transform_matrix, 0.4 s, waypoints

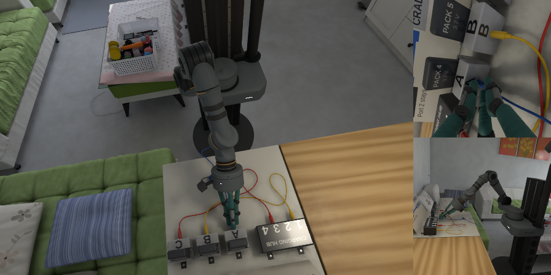R 677 -80 799, 72 -4 -69, -39 -85 -35, 14. Base. Camera 790 -115 1582, -50 0 -86, 15 98 -9
matrix: 0.576 -0.387 0.720 0.677 -0.523 -0.851 -0.039 -0.080 0.628 -0.354 -0.693 0.799; gripper: 0.014
base: 0.000 0.000 0.000

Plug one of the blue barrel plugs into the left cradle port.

matrix: 0.577 -0.387 0.719 0.676 -0.523 -0.851 -0.039 -0.081 0.627 -0.354 -0.694 0.800; gripper: 0.025
